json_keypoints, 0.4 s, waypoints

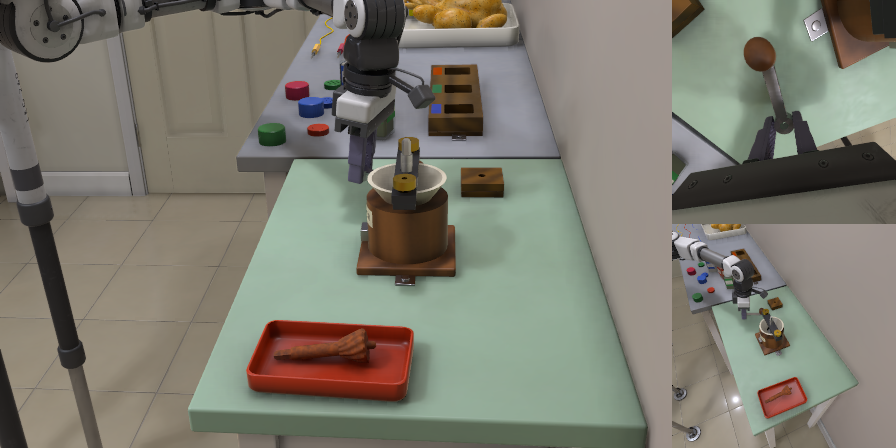R 688 -112 50, -12 5 -99, -42 -91 1, 24. Camera 637 -1213 512, 1 90 -44, 100 -4 -5
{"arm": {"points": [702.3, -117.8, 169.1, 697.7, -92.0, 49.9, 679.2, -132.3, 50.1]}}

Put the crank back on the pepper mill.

{"arm": {"points": [710.7, -167.0, 276.9, 709.1, -155.7, 157.1, 698.6, -172.7, 157.3]}}
